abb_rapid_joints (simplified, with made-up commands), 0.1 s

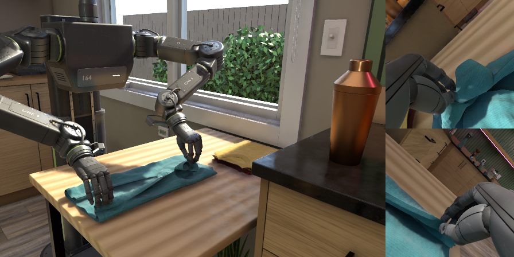R joints 71 60 -114 117 -12 -60 110, 512 -241 38, 40 -2 -92, 92 -4 40, 0, tips 14 36 103, 18 49 106, 3 47 105, -11 42 103, -23 44 92. L joints 86 26 -119 111 25 -70 109, 511 48 58, 16 -1 -99, -99 3 -16, 0, tips 10 -43 100, 18 -49 106, 1 -48 105, -11 -41 103, -24 -42 91. Torso joints 700. Base. Camera 1117 -579 421, -66 70 -28, 72 69 2
T_ROB_R: MoveAbsJ [70.7,60.0,-113.9,116.9,-11.8,-59.7,109.7], v10, fine, tool0;
T_ROB_R: g_MoveTo 0.0;
T_ROB_R: Set_thumb [13.8,36.2,102.8];
T_ROB_R: Set_index [17.8,48.9,105.6];
T_ROB_R: Set_middle [3.2,47.1,105.0];
T_ROB_R: Set_ring [-10.5,42.2,102.5];
T_ROB_R: Set_little [-22.9,43.8,91.5];
T_ROB_L: MoveAbsJ [86.2,26.0,-118.9,110.8,24.5,-69.7,108.8], v10, fine, tool0;
T_ROB_L: g_MoveTo 0.0;
T_ROB_L: Set_thumb [10.3,-42.9,100.3];
T_ROB_L: Set_index [18.0,-49.2,106.0];
T_ROB_L: Set_middle [1.3,-47.9,105.4];
T_ROB_L: Set_ring [-10.9,-41.1,102.6];
T_ROB_L: Set_little [-23.6,-42.0,91.2];
Set_torso [700.4];
Set_base [0.0,0.0,0.0];

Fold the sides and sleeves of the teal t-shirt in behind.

T_ROB_R: MoveAbsJ [69.5,59.7,-113.9,116.6,-14.1,-60.4,110.9], v50, fine, tool0;
T_ROB_R: Set_thumb [14.8,47.9,97.5];
T_ROB_R: Set_index [17.0,38.5,101.6];
T_ROB_R: Set_middle [3.4,43.1,102.7];
T_ROB_R: Set_little [-22.8,44.3,91.5];
T_ROB_L: MoveAbsJ [85.5,25.5,-120.1,110.8,22.7,-70.0,110.4], v50, fine, tool0;
T_ROB_L: Set_thumb [17.4,-67.4,84.1];
T_ROB_L: Set_index [16.4,-26.3,95.0];
T_ROB_L: Set_middle [3.9,-36.5,99.5];
T_ROB_L: Set_ring [-10.9,-41.4,102.6];
T_ROB_L: Set_little [-23.5,-42.0,91.2];
Set_torso [701.9];
Set_base [-0.1,-0.1,0.0];
